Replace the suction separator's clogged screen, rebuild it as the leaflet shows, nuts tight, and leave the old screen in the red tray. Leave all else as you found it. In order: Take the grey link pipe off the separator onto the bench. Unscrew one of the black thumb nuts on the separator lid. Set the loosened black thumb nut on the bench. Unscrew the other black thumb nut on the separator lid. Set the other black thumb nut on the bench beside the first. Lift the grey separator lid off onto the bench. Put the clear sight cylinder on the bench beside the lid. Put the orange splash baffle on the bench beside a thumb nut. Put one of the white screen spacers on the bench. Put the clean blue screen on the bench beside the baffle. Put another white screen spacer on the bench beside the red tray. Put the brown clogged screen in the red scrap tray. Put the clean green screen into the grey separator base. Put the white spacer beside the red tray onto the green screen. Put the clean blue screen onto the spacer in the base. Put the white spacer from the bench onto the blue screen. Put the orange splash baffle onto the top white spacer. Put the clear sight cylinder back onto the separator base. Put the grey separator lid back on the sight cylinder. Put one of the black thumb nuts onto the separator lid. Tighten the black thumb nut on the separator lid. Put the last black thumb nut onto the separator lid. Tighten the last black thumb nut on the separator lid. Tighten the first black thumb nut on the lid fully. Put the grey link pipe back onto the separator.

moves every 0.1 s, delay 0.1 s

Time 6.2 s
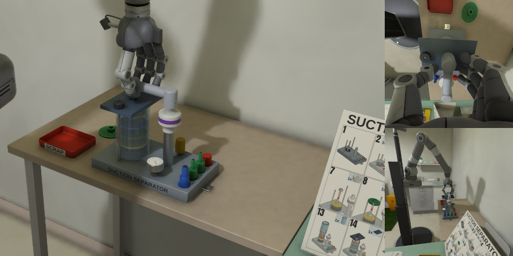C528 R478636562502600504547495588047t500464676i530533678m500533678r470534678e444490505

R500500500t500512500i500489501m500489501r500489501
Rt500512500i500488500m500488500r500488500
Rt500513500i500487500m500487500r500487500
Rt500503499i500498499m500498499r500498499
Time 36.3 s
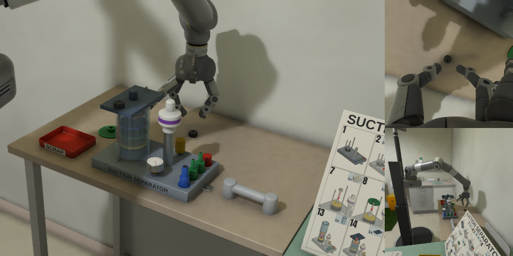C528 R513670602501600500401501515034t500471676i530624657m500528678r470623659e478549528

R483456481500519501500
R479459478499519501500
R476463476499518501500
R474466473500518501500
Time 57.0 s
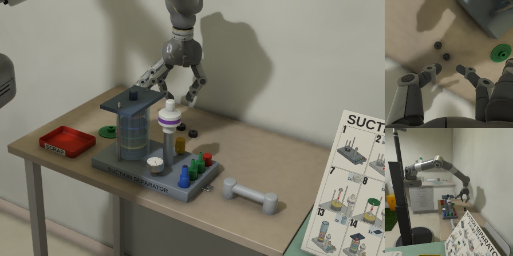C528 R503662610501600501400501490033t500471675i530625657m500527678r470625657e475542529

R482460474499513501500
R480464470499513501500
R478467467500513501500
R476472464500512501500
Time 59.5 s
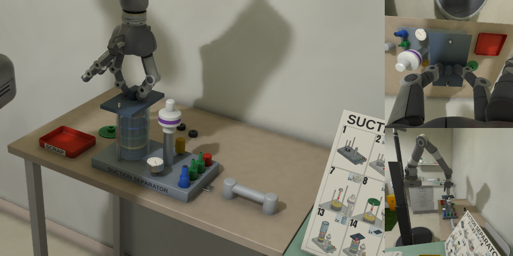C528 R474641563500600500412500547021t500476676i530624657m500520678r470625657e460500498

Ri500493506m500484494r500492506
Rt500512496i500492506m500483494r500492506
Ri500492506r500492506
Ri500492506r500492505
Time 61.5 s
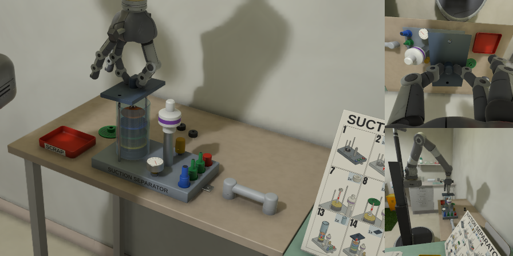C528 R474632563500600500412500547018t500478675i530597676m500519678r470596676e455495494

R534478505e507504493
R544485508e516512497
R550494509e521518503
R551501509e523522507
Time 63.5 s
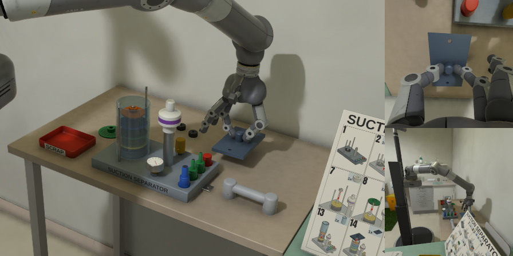C528 R546677578499600499412499547018t500478675i530596676m500519678r470595676e486562515

R500513500
R500508500t500508498m500486495
R500503500t500503499i500501500m500495498
Rt500499500m500501500
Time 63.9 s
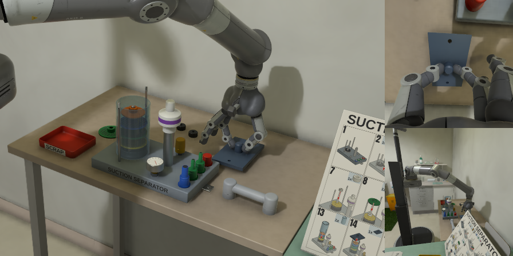C528 R546684578499600500412500547018t500478675i530595676m500518678r470595676e486567516

Rt500498499m500503500
R500500500t500497500m500503500
Rt500496500m500504500
Rt500495500i500514492m500506500r500514493
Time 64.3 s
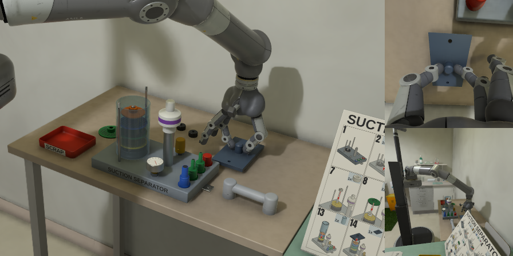C528 R546684578500600500412500547023t500475675i530596676m500521678r470595676e486567516

Ri500520488r500520489
Ri500522486r500522486
Ri500516489r500516489
Ri500510492r500511491
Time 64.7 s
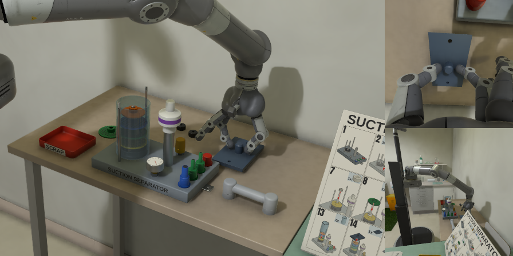C528 R546684578500600500412500547033t500471675i530614666m500527678r470612667e486567516

Rr500507495
Ri500503497
Ri500503497r500503497
Ri500504497
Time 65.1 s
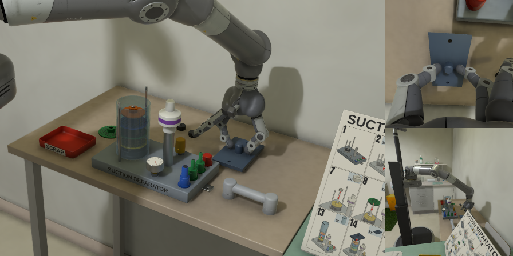C528 R546684578500600500412500547034t500470675i530622660m500527678r470623659e486567516

R499499500t500495500i500504496m500505500
R499494500t500487500i500503497m500514500
R500487500t500479500i500501499m500521500
R499475500500499500500t500474500m500526500
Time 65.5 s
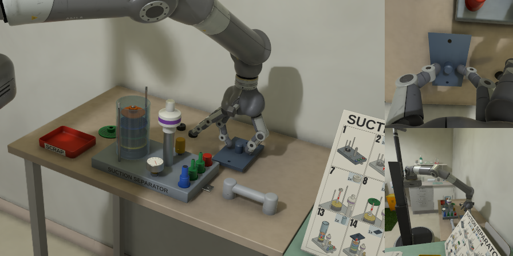C528 R546683578500600500412500547043t500466675i530625657m500532678r470624657e486566516

R496465499500497500500t500476500m500523500
R489457498500494500500
R481455497500493500500
R474456496500492500500t500496500e494454482
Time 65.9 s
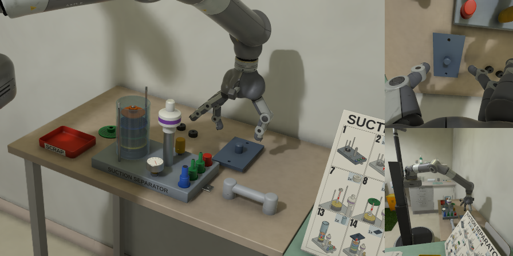C528 R544669577500600500409500542096t500440676i530625657m500559678r470624657e486553512

R468460495499492501500e491457481
R464464493499493501500
R461467493500493501500
R457471493500492501500
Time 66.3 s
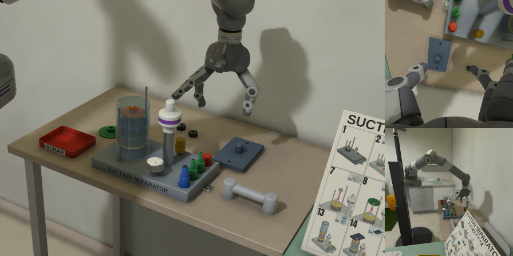C528 R531651575501600500405501531102t500437676i530625657m500561678r470624657e482532504

R455474493500492501500
R454477493499493501500
R453480493499493501500
R452484492500492501500e482474487
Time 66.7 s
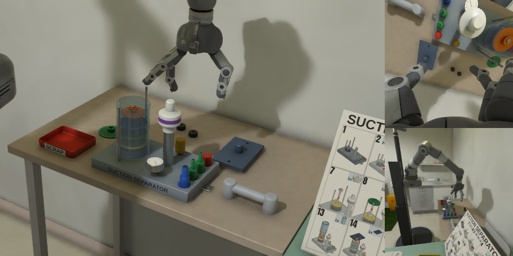C528 R512639571501600500402501520102t500437676i530625657m500561678r470624657e473515497

R450488492500492502500e483477488
R450494491499492502500e483480492
R451500493499493501500e484483496
R457508493500493501500e490490499
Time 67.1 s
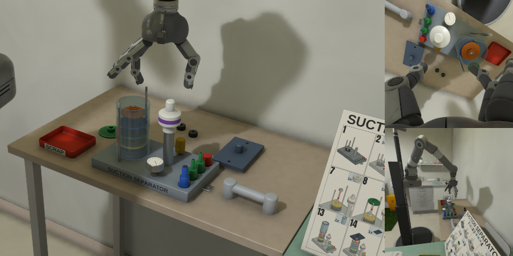C528 R490634566501600500400501508102t500437676i530625657m500561678r470624657e465504493

R465516494500494501500e497497503
R477525496500495501500
R489529499500496501500
R495526500
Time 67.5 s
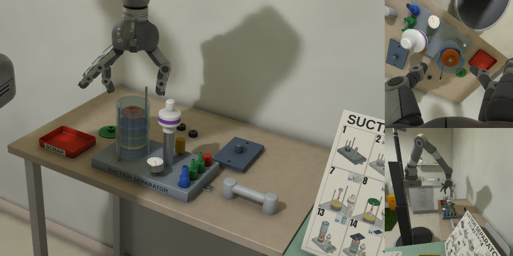C528 R475641563501600500400501499102t500437676i530625657m500561678r470624657e463502494

R499520499
R500513500
R500508500
R500505500
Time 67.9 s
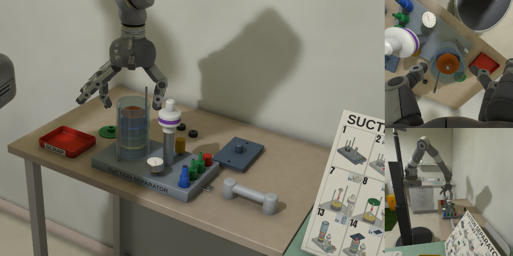C528 R474650563500600500400500497102t500437676i530625657m500561678r470624657e466507498

hold
hold
Rt500506500m500496500
Rt500514500m500488500
Rt500513500m500488500
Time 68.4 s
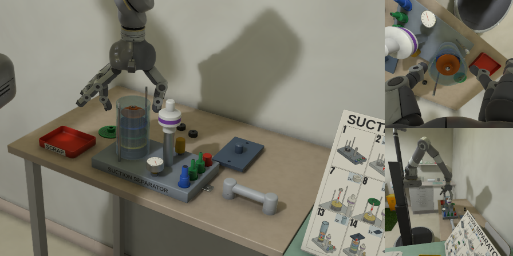C528 R474651563500600500400500497101t500437676i530625657m500561678r470624657e467507499

Rt500508500m500488500
Rt500496500i500499501m500499500r500499501
Rt500499500i500495504m500494500r500495504
Rt500504500i500493506m500488499r500493506
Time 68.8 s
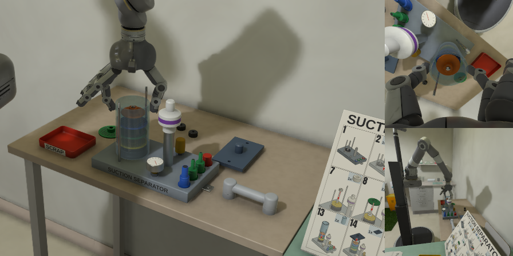C528 R474651563500600500400500497084t500444676i530625657m500552678r470624657e467507499

Rt500507500i500493506r500492506
Rt500513499i500492506m500485498r500492506
Ri500492506r500492506
Rt500513499i500492506r500492505
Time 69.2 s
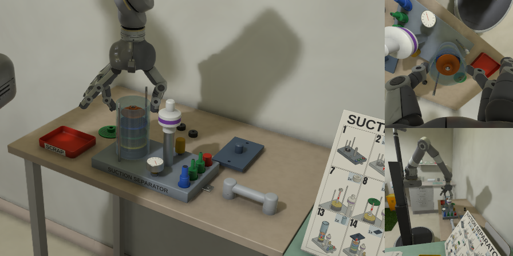C528 R474651563500600500400500497083t500444676i530617664m500549678r470616664e467507499

Rt500512499i500492505r500492505
Rt500511499i500492505m500485498r500492505
R500498500i500492505r500492505
R500493500t500511500i500492504r500492505
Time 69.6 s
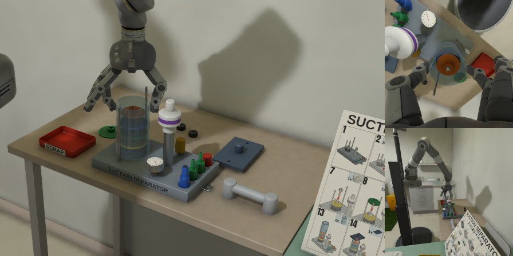C528 R474651563500600500400500497082t500445676i530607670m500550678r470606670e467507499

R500486500r500492504
R499475500
R499465500i500496502
R500462499i500496502r500497501e484482484
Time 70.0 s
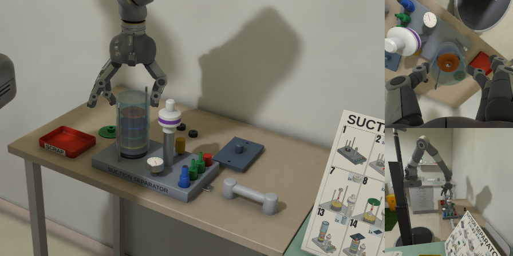C528 R474645563500600500400500497082t500445676i530599675m500550678r470597675e464504496

R500462499e484484484
R500462500
R500462501
R500462501
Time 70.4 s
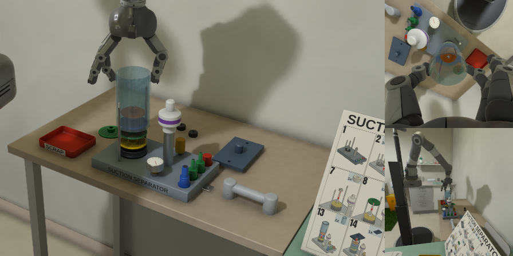C528 R474628563500600500400500497082t500445676i530595676m500550678r470594676e456496489

R500462500
R501462500
R503463501500501500500
R511468505500504500500
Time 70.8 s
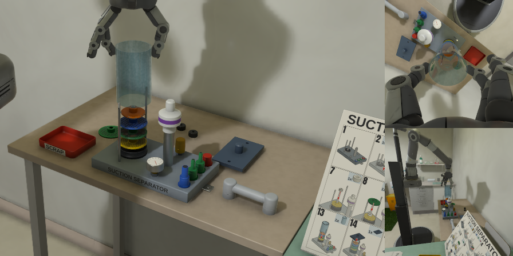C528 R474611563500600500400500497082t500445676i530595676m500550678r470594676e447488484

R521476510499506500500
R533488515499507500500e520513508
R541499519500508500500e530520512
R544510519500508500500
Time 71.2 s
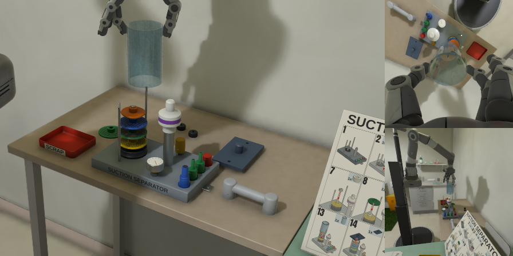C528 R482601568500600500400500505082t500445676i530595676m500550678r470594676e448489485

R542518519500508500500
R538527518500509499500
R535534516500509499500
R531539514501508499500
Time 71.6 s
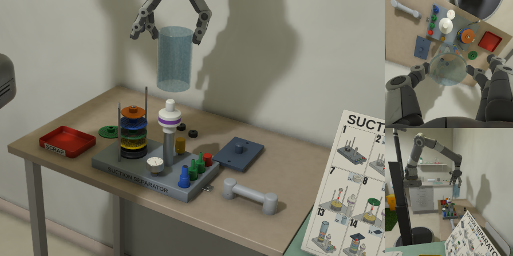C528 R500608576499600499402499518082t500445676i530595676m500550678r470594676e462501495

R526542512501508499500
R520545509501509499500e521531515
R516548508501509498500e519531513
R513549506500508498500
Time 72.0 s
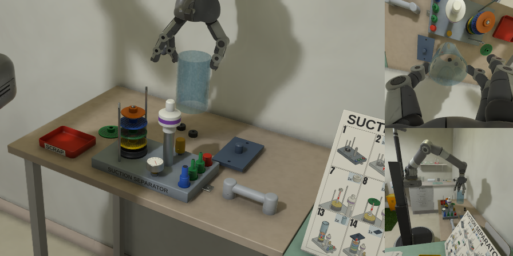C528 R512627582499600499405499531082t500445676i530595676m500550678r470594676e472515503

R509547504501508499500
R505543503501507499500
R502537501501506499500
R501528500501505499500
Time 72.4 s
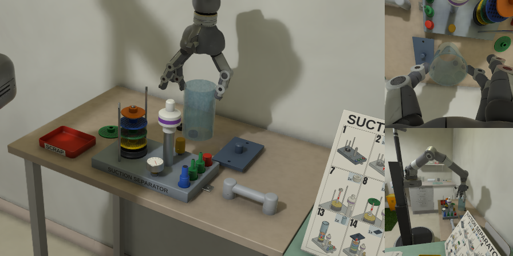C528 R517648584499600499409500542082t500445676i530595676m500550678r470594676e478528509

R500519500501503500500
R500512500
R499509500t500509499m500488499
R499504500500500499500t500503500m500496500
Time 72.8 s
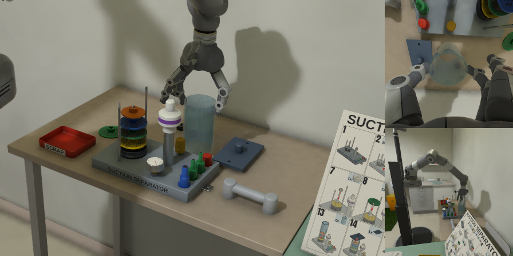C528 R517658584499600500412499547082t500445676i530595676m500550678r470594676e480534511

Rt500499500m500501500
Rt500498500m500502500
Rt500498501m500502500
hold
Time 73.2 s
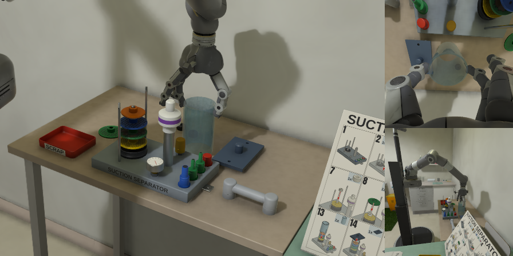C528 R517659584500600500412500547085t500443676i530595676m500552678r470594676e480534512

hold
hold
Rt500501500
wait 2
Rt500499500i500502499m500502500r500502499
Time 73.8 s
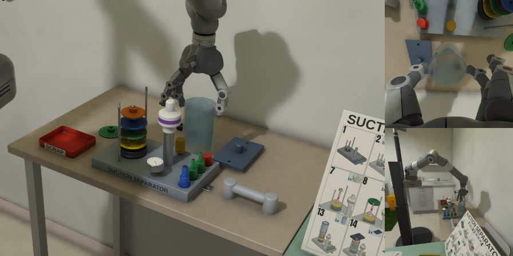C528 R517659584500600500412500547088t500441677i530595676m500552678r470594676e480534512

Rt500490502i500510495m500511502r500510495
Rt500482502i500517491m500525502r500520489
Rt500471499i500517490m500528501r500521488
Ri500516489m500527498r500520487
Rt500486498i500513490r500513490
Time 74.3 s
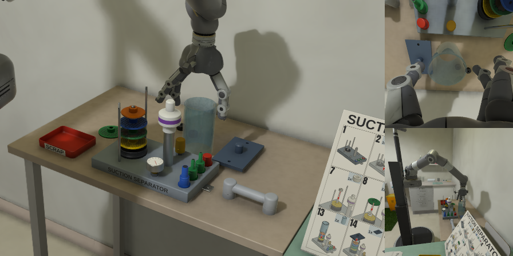C528 R517659584500600500412500547127t500424679i530610669m500575680r470612667e480534512

Rt500492498i500511491
hold
hold
R500496500
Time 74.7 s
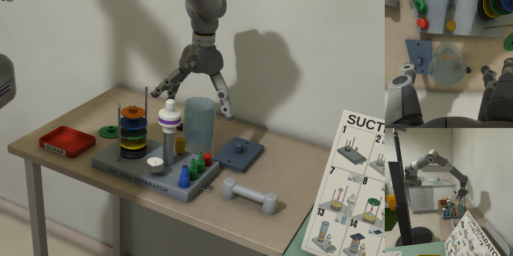C528 R517659584500600500412500547153t500409676i530623658m500591678r470624658e480534512

R500492500
R500489500e500496496
R500488500t500505500m500495500
R500485500500499500500t500512500m500488500
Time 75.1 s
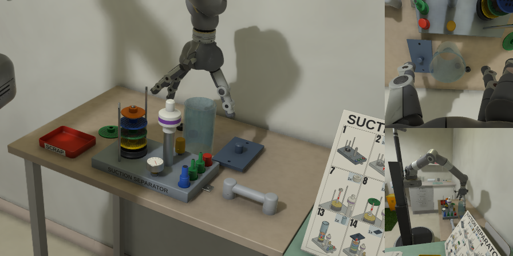C528 R517656585500600500412500547153t500407676i530624657m500591678r470624657e480532511

R499482500500498500500t500512500m500489500
R498480499500497501500t500510499m500489499
R497480498500496501500t500508500m500489500
R496482498500495500500t500507500m500489500
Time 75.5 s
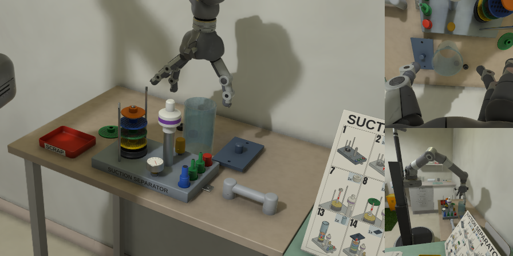C528 R516648584500600500410500544135t500420676i530624657m500578678r470624657e478528509

R493484497500495500500t500506500m500488500
R491485496500496501500t500506500m500489500
R490486496500496501500t500507500m500489500
R489488495499496500500t500508500m500488500
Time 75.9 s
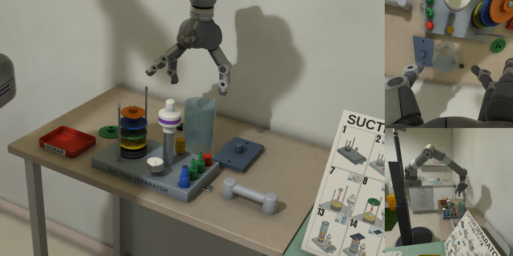C528 R514641583499600501407499538113t500427676i530624657m500563678r470624657e476522506

R486490494499496500500t500509500m500488500
R484491493500496501500t500509500m500488498
R484493492500495501500t500509499m500488491
R484494492500495501500t500509499m500488486e496491489
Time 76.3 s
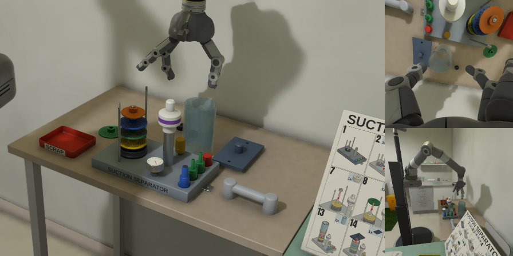C528 R508636580499600500405499532090t500436676i530624657m500549678r470624657e473516503

R482496493500495501500t500509500m500488485
R482498492500495500500t500510500m500489490
R482500492500496500500t500512494m500491495
R481500492500496501500t500512490m500498498
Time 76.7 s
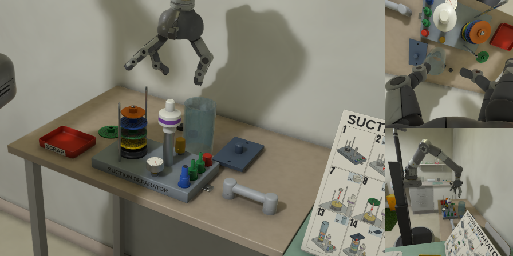C528 R501634576499600500403499524064t500446676i530624657m500533662r470624657e471512498

R482501492500495501500t500512486m500497500
R482503491500495501500t500513486
R482503492500495501500t500510491m500498500
R482504492500495501500t500507496
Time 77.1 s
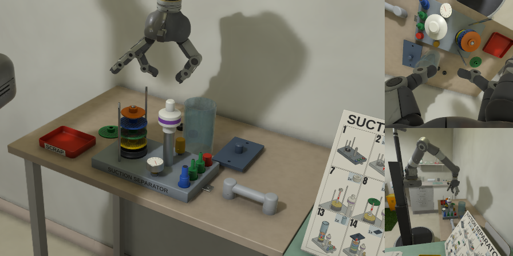C528 R493635572498600501401498517043t500463662i530624657m500528660r470624657e469508496

R483505492500495501500t500495505i500498502m500497499r500499501
R483506492500496500500t500494504i500500499m500500499r500500499
R483506493500496500500t500502499m500501500
R483507492500495501500t500500498i500500499m500499500r500500499
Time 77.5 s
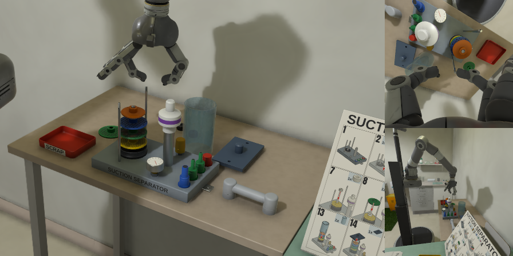C528 R485637569498600501401498510039t500464661i530623658m500526660r470624658e467506494

R484508492500495501500i500497503m500497500r500499500
R485509493500495501500t500504499i500501500m500500501r500505496e502502497
R486510494500496500500r500503497e503503498
R489510495500496500500r500503497e502502501
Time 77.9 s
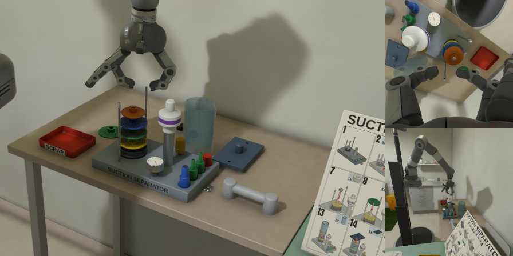C528 R478641565497600500400497502037t500466659i530623658m500525660r470618663e467506493

R491510496500496501500m500501500r500505496e502503502
R495511498r500509492e504505503
R498512499500499500500r500509492e505507504
R499515499r500505496
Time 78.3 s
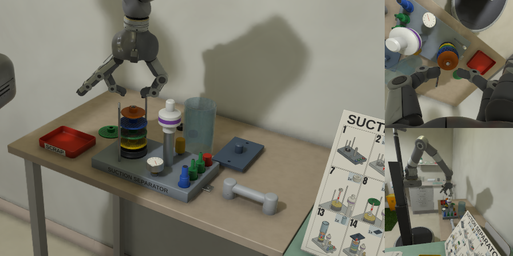C528 R474646563496600500400496497034t500470658i530625657m500527660r470621661e468507493

R499518500
R500515500
R501510500
R500507500
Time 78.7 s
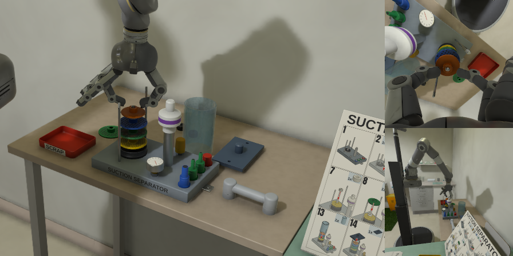C528 R474652563496600500400496497034t500470658i530625657m500527660r470625657e470511496

R499506500
R500504500
R500503500
R500502500
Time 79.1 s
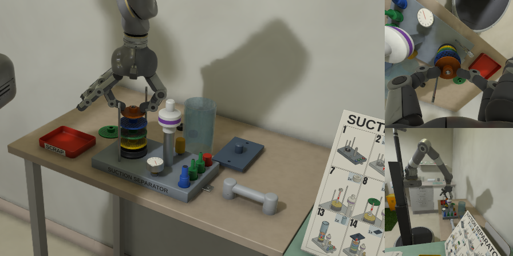C528 R474655563497600500400497497034t500470658i530625657m500527660r470625657e471513498

hold
Rt500504500m500496500
Rt500505500m500495500
Rm500495500
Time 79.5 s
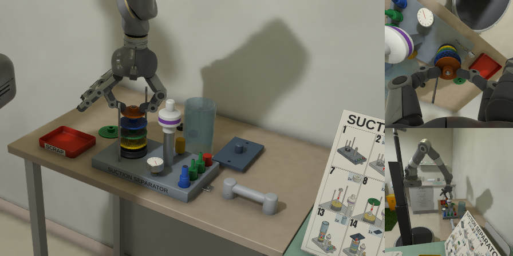C528 R474656563497600500400497497031t500471658i530625657m500525660r470625657e471513498

Rt500504500m500495500
Rm500495500
Rt500503500m500495500
Rt500498500m500495500
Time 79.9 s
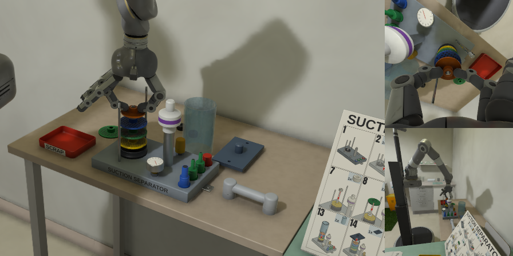C528 R474656563497600500400497497021t500476658i530625657m500519660r470625657e471513498

Rt500499500m500499500r500499500
Rt500501499i500496503m500498499r500496504
Ri500494505r500493506
Rt500503499i500493506m500497499r500493506
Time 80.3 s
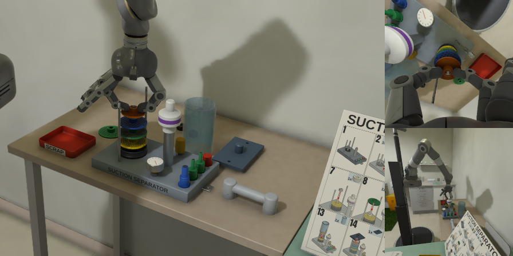C528 R474656563497600500400497497019t500475658i530622659m500518660r470624658e471513498

Ri500493506r500495504
Ri500493505
Ri500496503r500503498
Ri500498501
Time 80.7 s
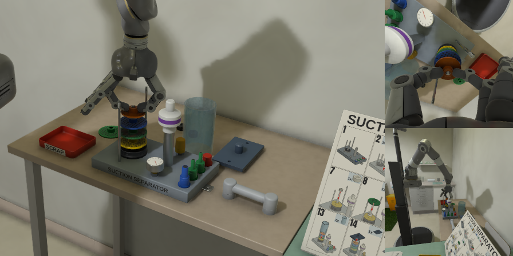C528 R474656563497600500400497497018t500476658i530614666m500518660r470614666e471513498

R500499500i500497502
R500494500
R500488500
R500481500500501500500
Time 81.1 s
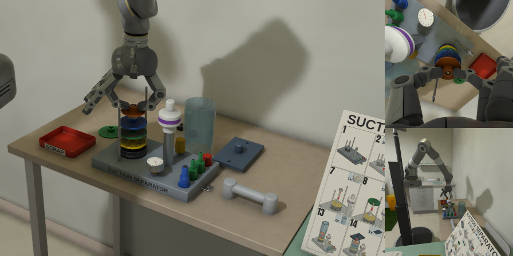C528 R474653563497600500400497497018t500476658i530611668m500518660r470617664e470511497

R500477501500503500500
R502475504500507500500
R504474508500512500500
R507475515500515500500
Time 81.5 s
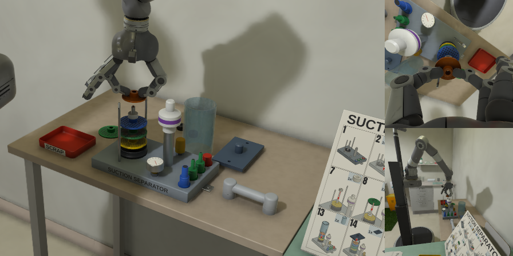C528 R474644564497600501400497505018t500476658i530611668m500518660r470617664e467506494

R509478521500516501500e497498506
R512484526499516501500e502504512
R515490530499517500500e504508518
R515498532500518500500
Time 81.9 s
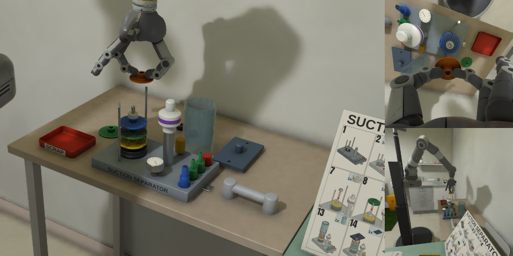C528 R479635574497600501405496529018t500476658i530611668m500518660r470617664e465504497

R514504532500517500500
R514511531500517499500
R514517529501517499500
R512523525501517499500
